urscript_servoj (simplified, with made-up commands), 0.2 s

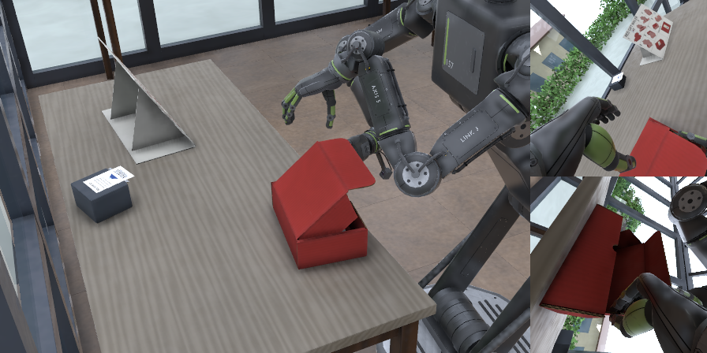R joints 40 47 -108 117 -73 -69 45, 402 -109 112, 97 -18 -16, 22 93 28, 0, tips 14 33 124, 21 45 124, 5 51 125, -12 60 120, -27 59 109. L joints 49 -1 -46 115 17 -109 28, 442 -56 281, 14 3 -99, -86 50 -11, 75, tips 15 -2 125, 21 -92 125, 4 -92 125, -12 -93 122, -27 -92 108. Torso joints 467. Base. Camera 824 1212 975, -17 -83 -54, -97 25 -7
right: servoj([0.7022, 0.8132, -1.8822, 2.0470, -1.2779, -1.2087, 0.7897])
right: rq_move(255)
right: set_thumb([0.014, 0.033, 0.124])
right: set_index([0.021, 0.045, 0.124])
right: set_middle([0.005, 0.051, 0.125])
right: set_ring([-0.012, 0.060, 0.120])
right: set_little([-0.027, 0.059, 0.109])
left: servoj([0.8581, -0.0198, -0.7988, 2.0083, 0.2976, -1.9007, 0.4872])
left: rq_move(55)
left: set_thumb([0.015, -0.002, 0.125])
left: set_index([0.021, -0.092, 0.125])
left: set_middle([0.004, -0.092, 0.125])
left: set_ring([-0.012, -0.093, 0.122])
left: set_little([-0.027, -0.092, 0.108])
set_torso([0.467])
set_base([0.000, 0.000, 0.0000])

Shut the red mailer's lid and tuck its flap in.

right: servoj([0.7037, 0.8148, -1.8810, 2.0501, -1.2744, -1.2082, 0.7910])
right: set_thumb([0.020, 0.048, 0.120])
right: set_index([0.020, 0.037, 0.121])
right: set_middle([0.005, 0.045, 0.122])
right: set_little([-0.028, 0.059, 0.109])
left: servoj([1.0119, 0.0481, -0.9463, 1.9540, 0.5611, -1.8593, 0.7616])
set_torso([0.466])
set_base([0.000, 0.000, 0.0002])
